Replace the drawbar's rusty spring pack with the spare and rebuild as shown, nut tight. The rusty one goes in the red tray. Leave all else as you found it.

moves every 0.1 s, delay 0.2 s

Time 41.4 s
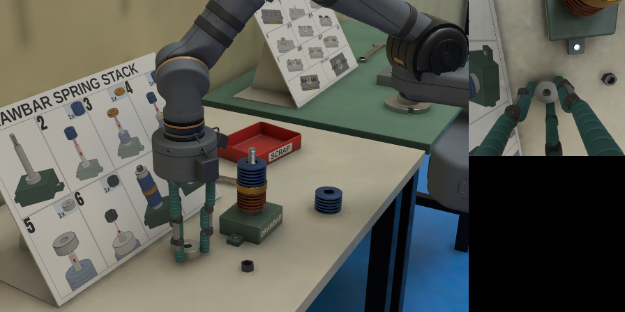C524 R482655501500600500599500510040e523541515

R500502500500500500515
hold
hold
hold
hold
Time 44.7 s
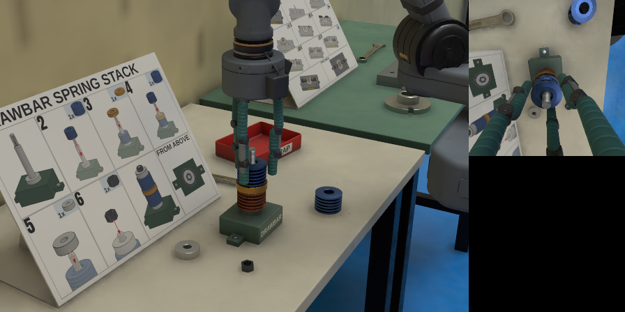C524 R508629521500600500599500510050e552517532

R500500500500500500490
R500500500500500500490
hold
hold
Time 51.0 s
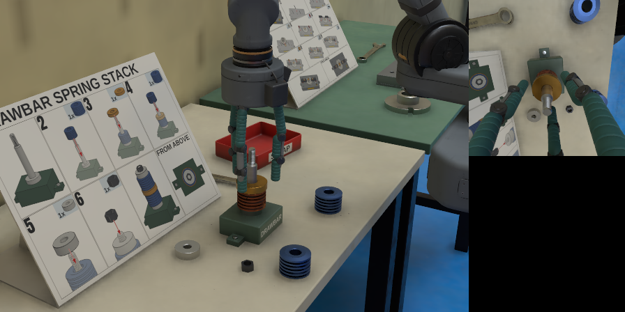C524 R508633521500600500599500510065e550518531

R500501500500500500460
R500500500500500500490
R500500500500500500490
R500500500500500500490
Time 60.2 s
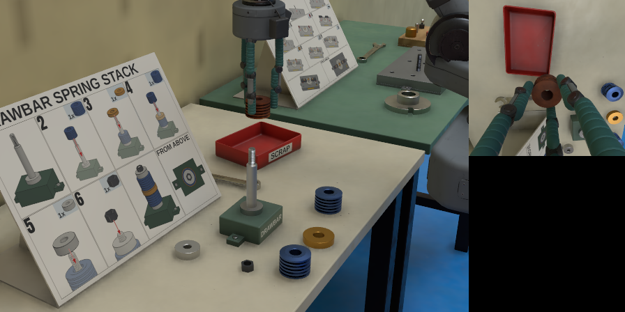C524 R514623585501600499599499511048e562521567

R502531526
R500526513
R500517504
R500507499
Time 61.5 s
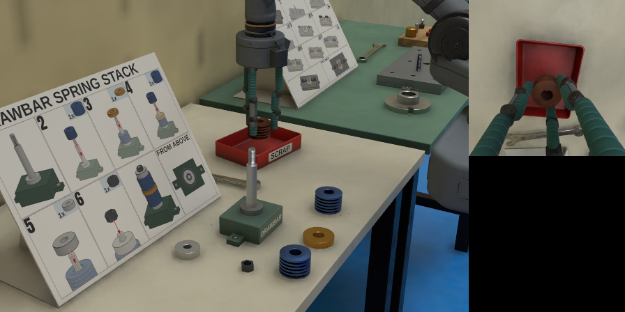C524 R515642604500600500599500510048e556533580

R501511500
R500508500
R500506500
R500503500
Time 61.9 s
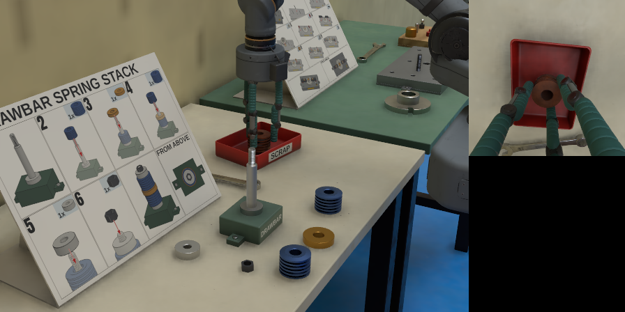C524 R515649604500600500599500511048e553536581

hold
hold
R500502500500500500511
hold
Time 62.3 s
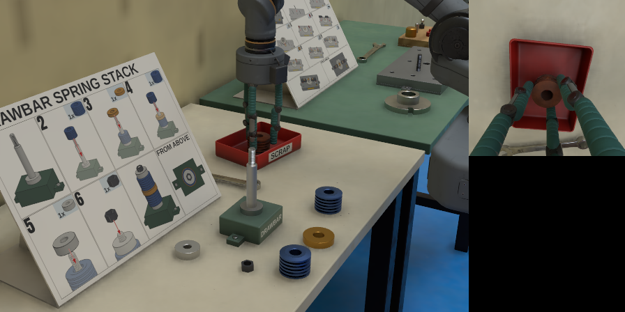C524 R515650604500600500599500511048e553537582

hold
hold
R500496500
R500490500
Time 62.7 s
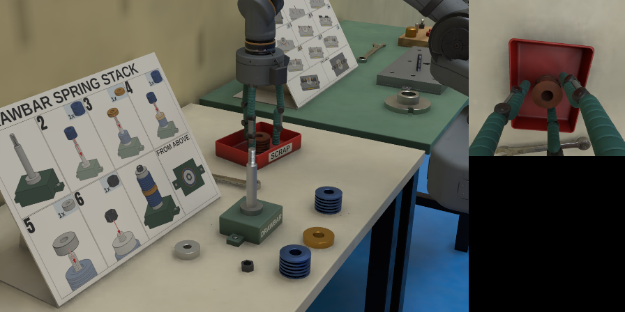C524 R515651604500600500599500510060e552537582

R501481499
R502471497
R505471489500500500516
R510479478
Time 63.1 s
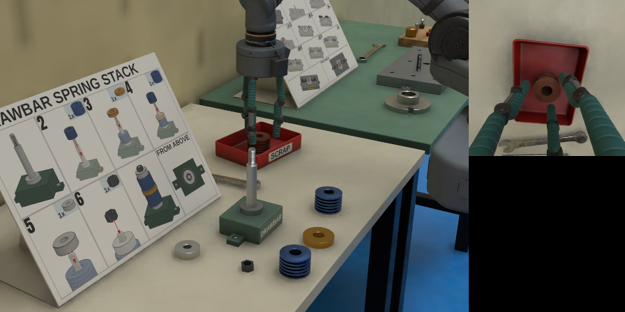C524 R515645603500600500599500511060e554535581

R515488466
R519493456
R522496450
R523497449
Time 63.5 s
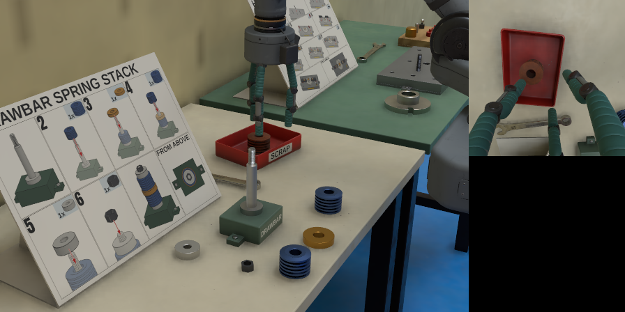C524 R520637592500600500599500511076e560526574

R523497448
R523498449
R523499449
R523500448
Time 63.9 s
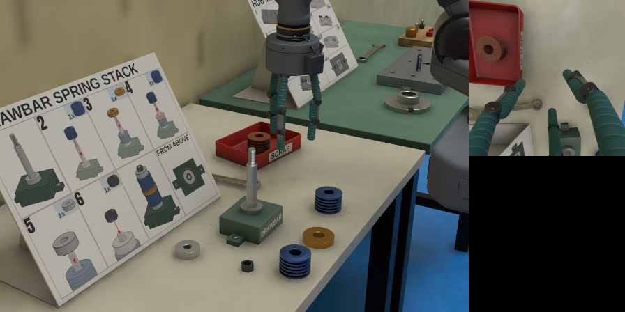C524 R530635570499600501599500511076e568518562

R522501449e513494479
R522501449e514497481
R520503456e511500484
R516507466498500499500e503503487
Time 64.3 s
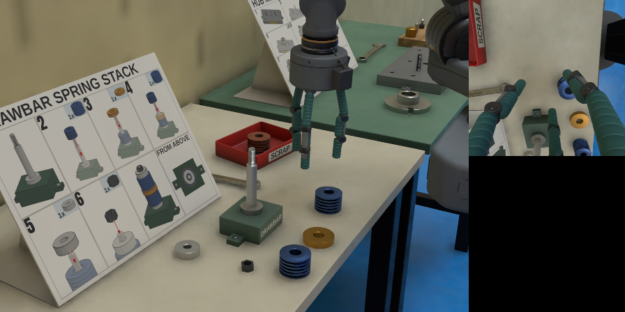C524 R539635548499600501599500511076e574514551

R509511477e497505491
R503514489
R501512496
hold
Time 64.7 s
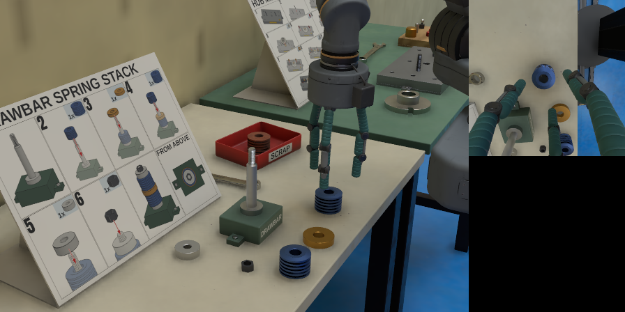C524 R545639536500600501599500511076e576515545

R500501500e504503501
hold
hold
hold
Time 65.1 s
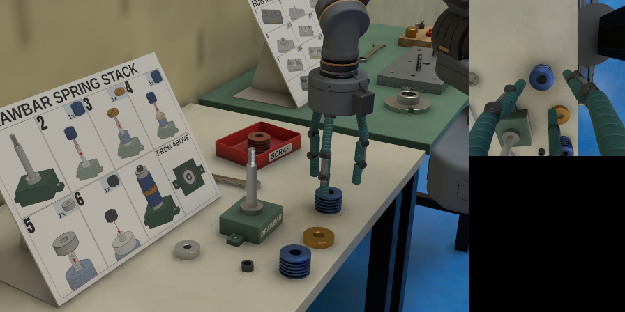C524 R545641535500600500599500510076e574517544

hold
R500500504
R499501508
R499507509
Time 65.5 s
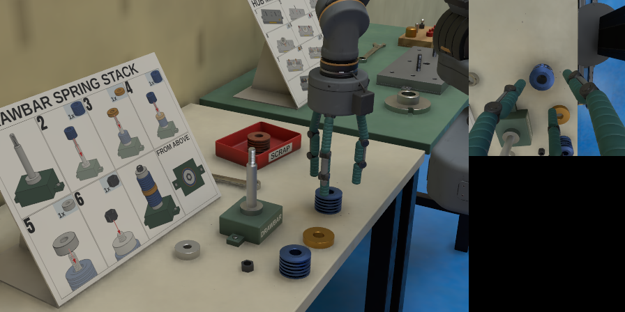C524 R545641535500600500599500511076e575517544

R499513507500500500486
R500519504
R500522501
R500519500
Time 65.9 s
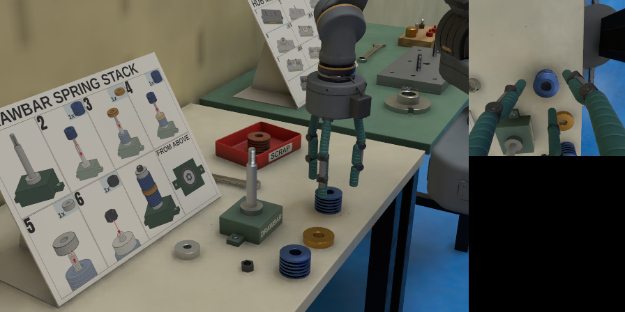C524 R545645539500600500599500511072e573518546

R500512500500500500460
R500506500500500500460
R500502500500500501460
R500501500500500501460
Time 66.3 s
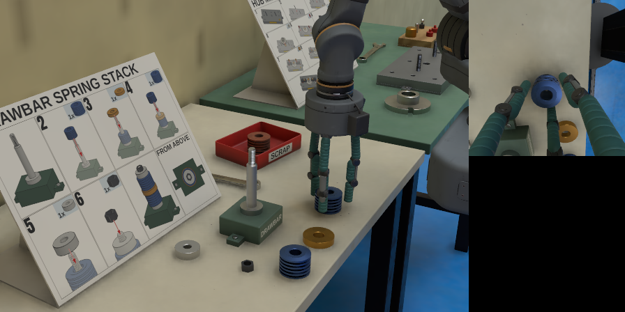C524 R545652539501600500599499511055e566523544

R500501500500500500490
R500501500500500500490
R500500500500500500490
R500494500
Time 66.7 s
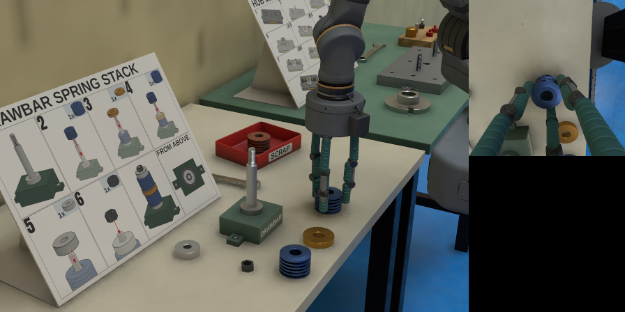C524 R545652539500600500599500511049e566523544

R500485500
R500470500
R501456500
R500447500
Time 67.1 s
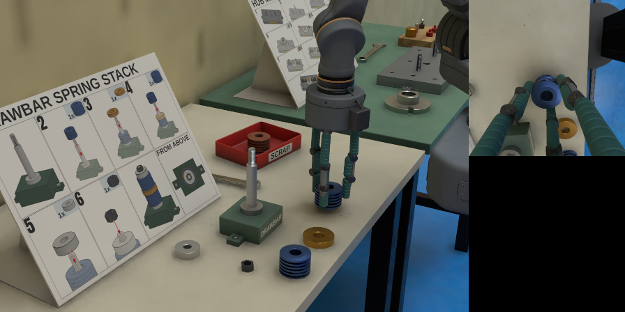C524 R545648539500600500599500511048e568521545

R499444500
R497444499
R494446497
R484453492
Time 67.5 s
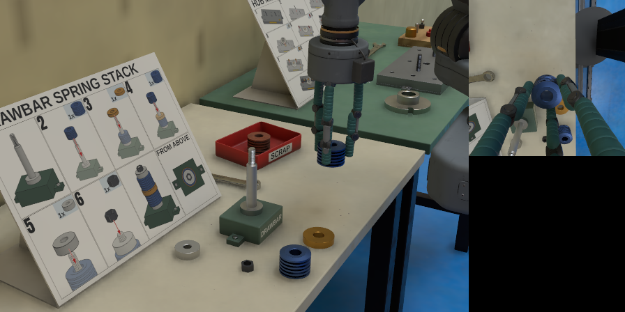C524 R545625539500600500599500511048e585512549

R472463486
R460478480
R452490476
R449496474
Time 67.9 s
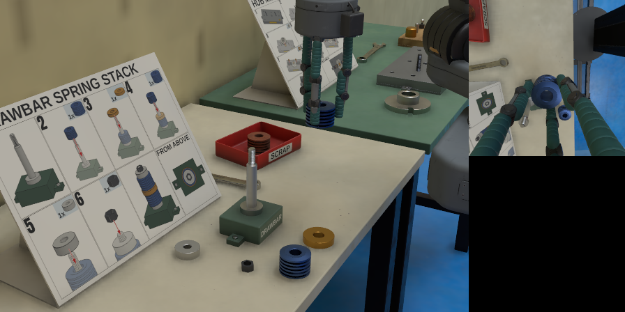C524 R536607535500600500599500510048e590510550

R451499475
R460504480
R469508485
R482513491
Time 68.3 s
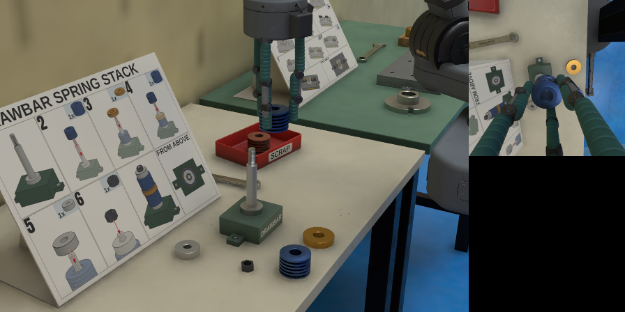C524 R515606524501600500599499511048e570514542

R492516496
R498514499
R501509500
R501504500
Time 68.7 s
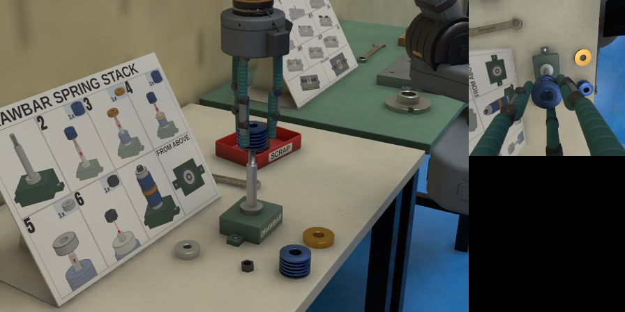C524 R508613521500600500599500511048e561517537

hold
hold
R500504500
R500510500
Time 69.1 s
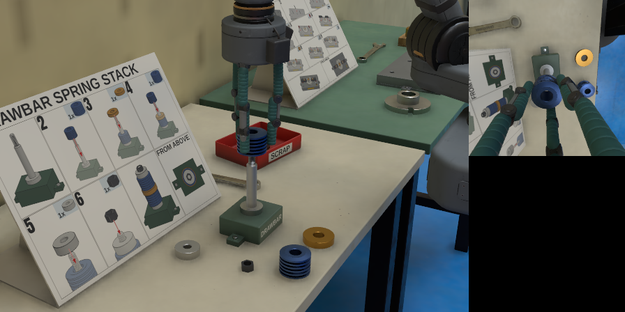C524 R508615521500600500599500510048e560518537

R501514500
R501516500
R500520500e494508500
R500524501e492511500
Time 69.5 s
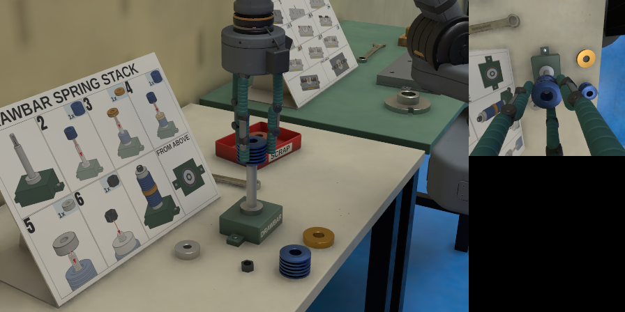C524 R508620521500600500599500511048e559519537

R500530500
R500533499
R500529499
R500520500
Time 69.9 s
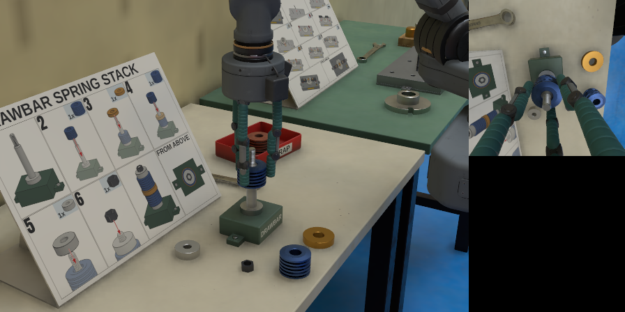C524 R508632521500600500599500511048e555523536

R501513500
R501508500
R500504500
hold
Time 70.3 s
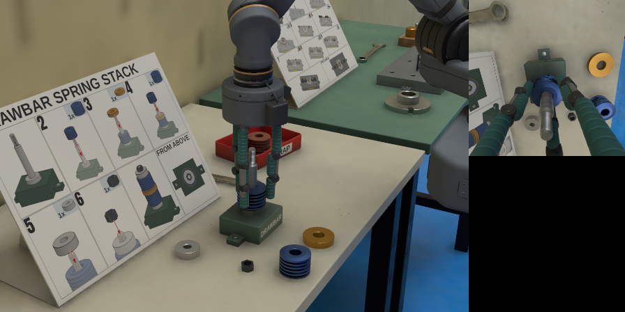C524 R508641521500600500599500511049e551527535

hold
R500502500500500500515
hold
hold
